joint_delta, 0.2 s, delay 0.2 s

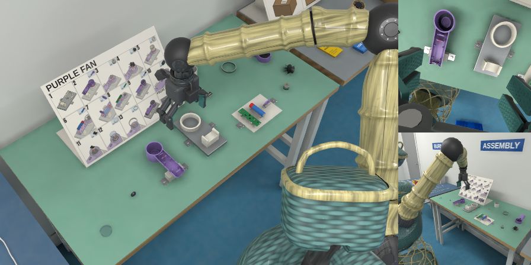R joints 146 20 52 106 -41 -70 42, 631 10 210, 0 1 -100, 27 -96 -1, 112. Torso joints 427. Base. Camera -123 335 1189, 54 -27 -79, -44 -90 0

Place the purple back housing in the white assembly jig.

R489484498493500513504497 B500500500
